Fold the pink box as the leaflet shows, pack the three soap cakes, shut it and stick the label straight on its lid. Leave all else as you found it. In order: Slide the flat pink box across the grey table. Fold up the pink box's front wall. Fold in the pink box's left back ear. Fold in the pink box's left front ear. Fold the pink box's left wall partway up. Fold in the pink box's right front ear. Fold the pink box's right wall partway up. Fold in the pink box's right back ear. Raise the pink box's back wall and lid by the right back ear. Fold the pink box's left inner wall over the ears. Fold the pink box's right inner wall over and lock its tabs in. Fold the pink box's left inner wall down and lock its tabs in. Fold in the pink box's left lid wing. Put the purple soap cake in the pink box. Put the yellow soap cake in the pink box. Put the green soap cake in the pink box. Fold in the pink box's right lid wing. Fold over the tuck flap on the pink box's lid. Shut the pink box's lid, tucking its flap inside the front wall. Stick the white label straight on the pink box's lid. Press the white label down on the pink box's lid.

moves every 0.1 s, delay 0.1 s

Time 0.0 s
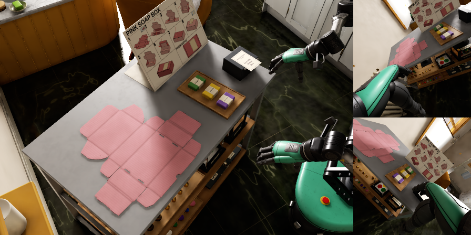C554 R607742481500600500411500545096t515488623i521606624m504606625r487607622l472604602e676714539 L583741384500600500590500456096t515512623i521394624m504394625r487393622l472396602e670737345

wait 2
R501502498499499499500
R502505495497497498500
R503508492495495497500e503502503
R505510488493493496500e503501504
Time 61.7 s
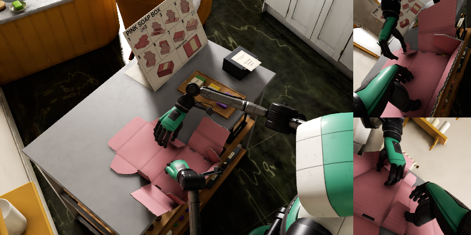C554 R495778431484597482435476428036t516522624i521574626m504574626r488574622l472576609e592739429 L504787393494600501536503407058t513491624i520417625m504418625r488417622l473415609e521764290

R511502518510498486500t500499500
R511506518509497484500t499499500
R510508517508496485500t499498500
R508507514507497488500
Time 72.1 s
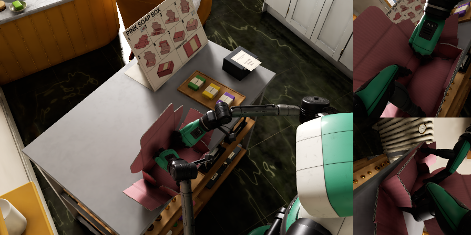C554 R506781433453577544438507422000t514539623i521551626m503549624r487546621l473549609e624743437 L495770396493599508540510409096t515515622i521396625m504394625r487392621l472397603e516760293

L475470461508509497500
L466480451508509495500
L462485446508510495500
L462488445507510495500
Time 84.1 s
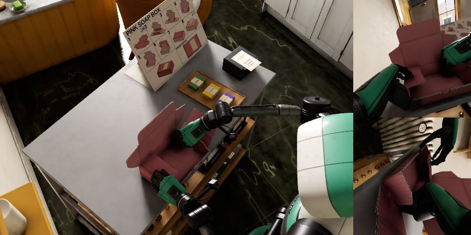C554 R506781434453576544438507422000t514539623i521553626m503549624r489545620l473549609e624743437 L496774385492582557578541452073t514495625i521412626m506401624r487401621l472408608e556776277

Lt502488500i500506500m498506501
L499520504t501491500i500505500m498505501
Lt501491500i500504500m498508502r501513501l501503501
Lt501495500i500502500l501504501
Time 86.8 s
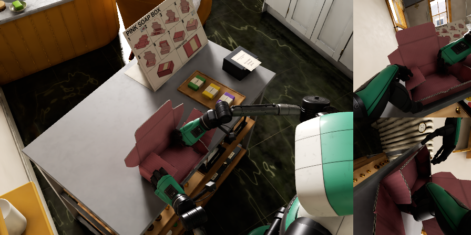C554 R506780434452576545438507422000t515539623i522553626m503549624r489546621l472549609e625743438 L495771384498583556574539445074t515499624i521408625m503411625r488408622l472407608e549774273

L501505499499502497500m501502500
hold
L500505500
Lm500503500
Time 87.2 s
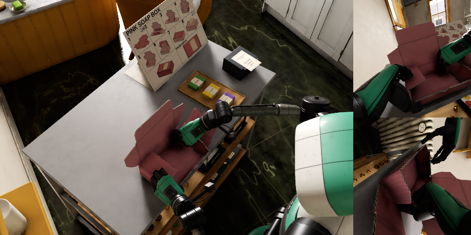C554 R506780434452576545438507422000t515539623i522553626m503549624r489546621l472549609e625743438 L495771383500583556574538444075t515499624i521408625m504410625r488408622l472407608e548774273

Lt500498500i500503500m500504500l500502501
Lt500492500i500509500m500508500r499506500l500508501
L499505501t500487500i500514500m500512500r499511500l500512501
L498505502499501500500t500488500i500512500r500511500l500511500
Rt504532483 L498505502t501500500i500506500m500512500r500510500l500504500
L498505502t501496500i500501500m500501499r500506500
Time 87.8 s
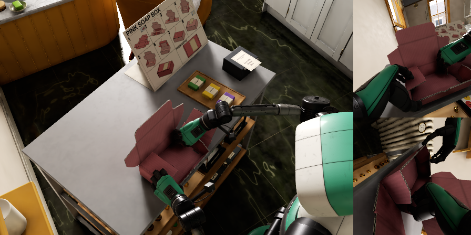C554 R506780434452576545438507422000t515539623i522553626m503549624r489546621l472549609e625743438 L495771384499583556573539444058t515491624i521422625m504414626r487415622l472420609e548774273

L498505502499501499500t501484499i499507499m500502499
L498505502500501500500t502464493i499518497m500508498r500506499l500501500
L497505502t503459490i499521496m500510499r500507500l500503500
L497505502t502473492i500513497
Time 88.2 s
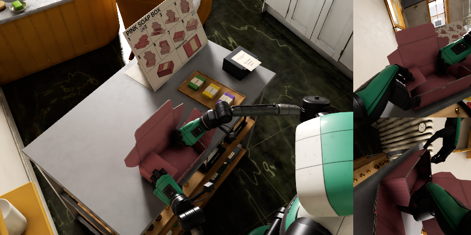C554 R506780434452576545438507422000t515539623i522553626m503549624r489546621l472549609e625743438 L494771384498582557572540444031t516472623i520433624m504419624r487419622l472420609e547774273

L497505502499500499500t501488496i500509498m500511499r501510500l500507500
L497504503500500500500t500498500i500500501m500507500r501514499l500509500
L497504503t500505502i500495503m500504501
L497505503t499510502i501491503m500499501
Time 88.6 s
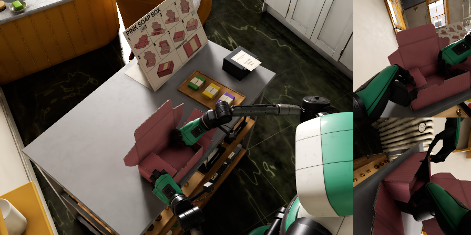C554 R506780434452576545437507422000t515539623i522553626m503549624r489546621l472549609e625743438 L493771385497582558572542444016t516466622i520443622m504427624r487424622l472428609e547774273

L497506503
R500504499 L499506502499500499500t499503501i500501501m500503500r500509500l500503500
Lt499506501i500490501m500499500r500495500l500490500
L500507501t500506501m500498501
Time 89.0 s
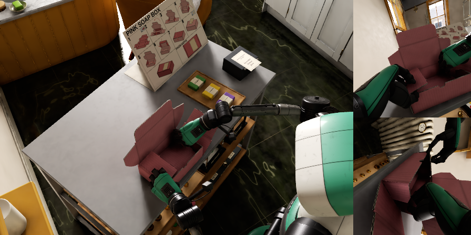C554 R506780434452576545437507422000t515539623i522553626m503549624r489546621l472549609e625743438 L492770385497582558572542444027t516473623i521436625m505426625r487429622l472431609e547774274

Li500489500
Lt500504501i500497500m499501501r500500501l500500499
Lt500505500i500497500m499498501r500499500l500499500
Lm499497501r500499500
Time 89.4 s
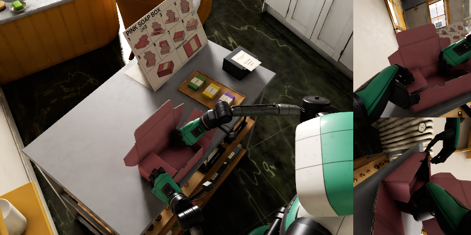C554 R506780434452576545437507422000t515539623i522553626m503549624r489546621l472549609e625743438 L493771385497582558572542445039t515479624i521426625m504426625r487424622l472422609e547774274

Lt500503500
L499506500m499497501r500499500
L499507500499501498500m500497501
hold
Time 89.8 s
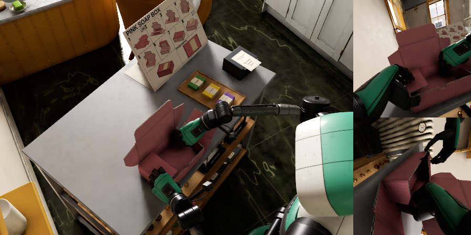C554 R506780434452576545437507422000t515539623i522553626m503549624r489546621l472549609e625743438 L493771385497582558572542444044t515483624i521424625m504424625r487423621l472420609e547774274

hold
R499501501500500500500 L499501501500500500500
Rt503532484i497477489m502491495r500496498
Lm499499500
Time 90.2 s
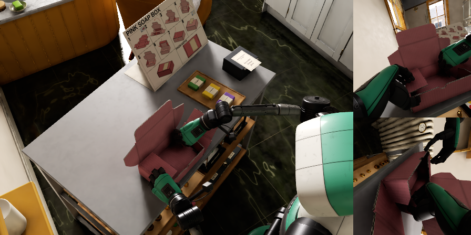C554 R506780434452575545437507422000t515539623i522553626m503549624r488546621l472549609e625743438 L493771385497581558572542445046t515484624i521424625m504422626r487422621l472420609e547774274

L499502500t500499500m499500500
hold
Rt503532483r501495497
Lt500498500m500501501
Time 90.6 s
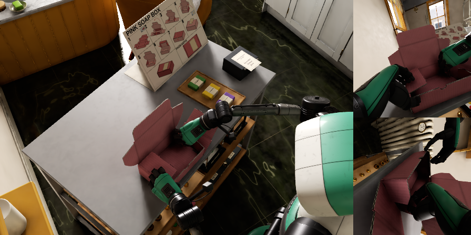C554 R506780434452575545437507422000t515539623i521553626m505549624r487546621l472549609e625743438 L493770385497581558572542444046t515484624i521424625m504422625r487422621l472420609e547774274

L498506500498500498500
L497509501496501497500
L496511501496501497500m500501500
L497511500497501497500m500501500
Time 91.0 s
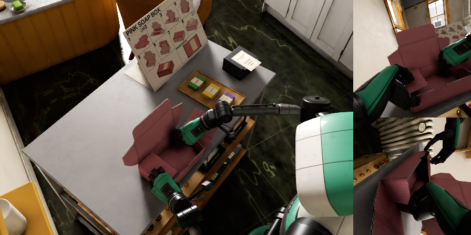C554 R506780434452575545437507422000t515539623i521553626m505549624r487546621l472549609e625743438 L492771385499583556572540443046t515484625i521424625m504423626r488422621l472420609e545774274

L497511500t500498500r500501501
Ri497478489m500490494r502494497 Lm499502500r499502501
hold
L498510501498500497500t499497499r499503501
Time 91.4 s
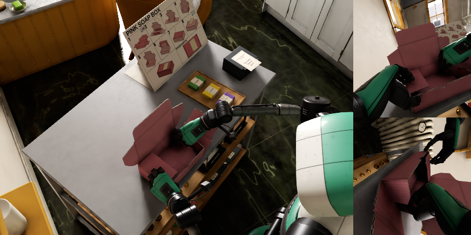C554 R506780434452575545437507422000t514539623i522552626m502549624r487546621l472549609e625743438 L492771385499583556572540443045t516484625i521424625m505422626r488422621l472420609e545774274

hold
L498511501m499503499r499503501
L498513501r498503502
L498514500t498497500
L498515500m499503500r498503502
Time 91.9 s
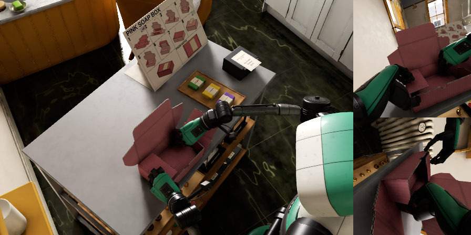C554 R506780434452575545437507422000t514539623i522552626m502549624r487546621l472549609e625743438 L492771385499582557572540443045t516483624i521424625m504423625r488422621l472420609e545774274

L498516501
Lr498504501
L498517501
Lr498505501
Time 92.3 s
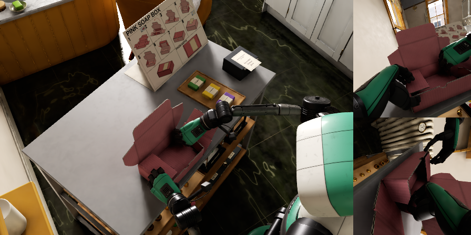C554 R506780434452575545437507422000t514539623i522552626m502549624r487546621l472549609e625743438 L492771385498582557571541443044t515483624i521424625m504423625r488421622l472420609e546774274

L498517501t498498500
Lm499502500
Lr499506500
Lr499507500
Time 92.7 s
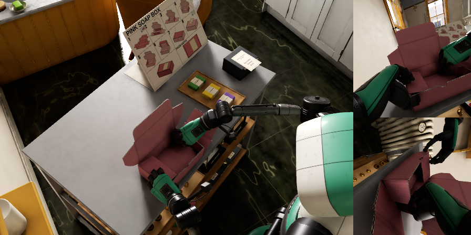C554 R506780434452575545437507422000t514539623i522552626m502549624r487546621l472549609e625743438 L492772385498582557571541443043t515482624i521424625m504424625r487421622l472420609e546774274

hold
Lr499508500
Rt501524489i497483493m503492496r502495497 L499515501m499501500
R499500500t500509497i499494498m501498499r501498499
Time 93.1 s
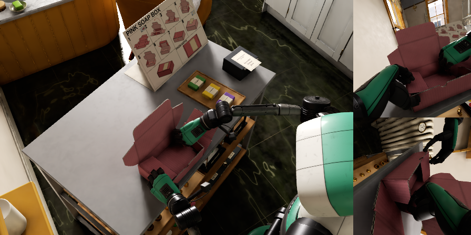C554 R506780434452575545437507422000t515539623i524552626m503549624r488546621l472549609e625743438 L492772385498582557571541443043t515483624i521424625m504424625r487421622l472420609e546774274

R499499500t499500500i499501500m499501500r500501500 L499516501m499500500r500509500
R499497499500500500500t499501499i497503500m498502500r499502500l500502500 L499517501t499499500
R499494500t500500499i500503500m499502500r499502500l500503500 Lr500510500
R500492500500500501500t500499499i500503500m499503500r500502500l500504500 Lm500499500
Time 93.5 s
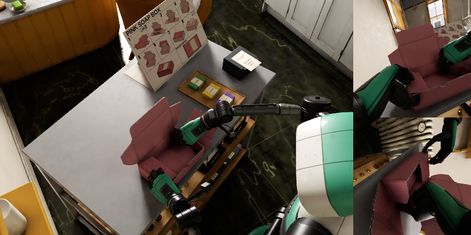C554 R506778434452575545437507422002t514536623i523554626m502550624r487548621l472551609e625742438 L492772385498582557571541443044t515483624i521424625m504424625r487421622l472420609e546774274

R501489500t500496500i499507500m499507500r500507500l500506500
R506482495t500488501i499513500m500512500r500513500l500517500 Lr499511499
R511472490t501484501i499516500m501517501r499523502l499519500 L500517501r499511499
R514464487498501499500t501482501i499517500m501516501r498524501l498519500 Lt500499500
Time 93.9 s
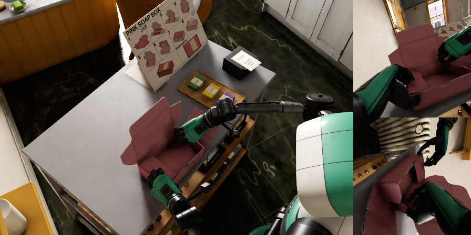C554 R509772432451575545437506422017t514529624i522563626m501559624r487557621l472562610e627741439 L492772385498582557571541443044t515483625i521424625m504424625r488421622l472420609e546774274

R514458489495501498500i499512499m502515500r500516500l500514500 L500517501r499512499
R510452499489502497500t500495500m502510500r501509499l501509500
R508451512484502496500 Lr499513499
R513466533482501498500
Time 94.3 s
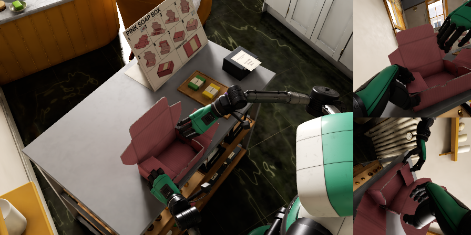C554 R515750430455582535435497424048t515515624i521578625m504577625r487578622l472580610e629733443 L492772385498582557571541443044t515483625i521424625m504424625r488421621l472420609e546774274

R519486551482500501500 L500518501m499499501r499514499
R523500563483499503500 Lt500498499
R524506565483499505500 Lm499498501
R524519559483499506500 Lr499515499
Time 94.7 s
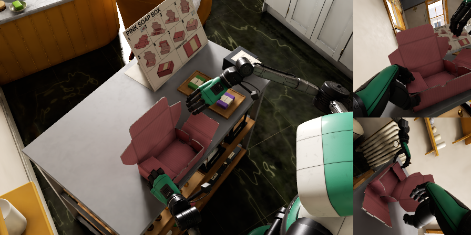C554 R525747453451586513437475426048t515515624i521578625m504578625r487579622l473580610e638732443 L492772385497582557571542443044t515483624i521424625m504424625r487421621l472420609e546774273

R524531549483498506500 Lt500499500
R519535535485498506500
R512530522489499505500 Lr499516499
R505519511
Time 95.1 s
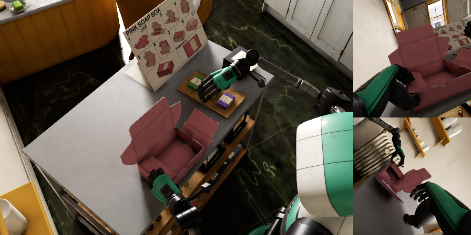C554 R534759468442581493442454433048t515515624i521578625m504578625r487579622l473580610e638738440 L492772385497582557571542443045t515483624i521424625m504423625r487421621l472420609e546774273

Lm500499501r500516499
R498501501500500499500 Lr500517498
hold
hold
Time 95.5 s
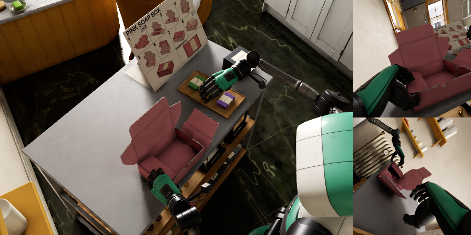C554 R535761469442581492442453433048t515515624i521578625m504578625r487579622l473580610e638738440 L492772385497582557571542443045t515483624i521424625m504423626r488421622l472420609e546774273

hold
L500518501t500498501r499518498
R497502501
R496502502
Lm500500499
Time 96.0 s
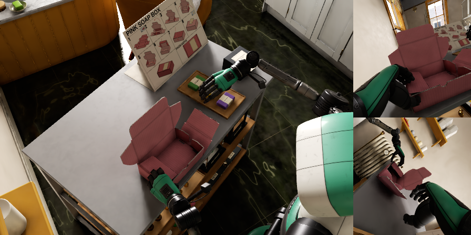C554 R534761469443582493442453433048t515515624i521578625m504578625r487579622l473580610e637738440 L491772385497582557571542443045t515483625i521424625m504423626r487422622l472420609e546774273

Lm500501499
Lt500497499r500518498
hold
R498505501499500500500t500498500i500502500m500502500r500502500l500502500 Lr500519497
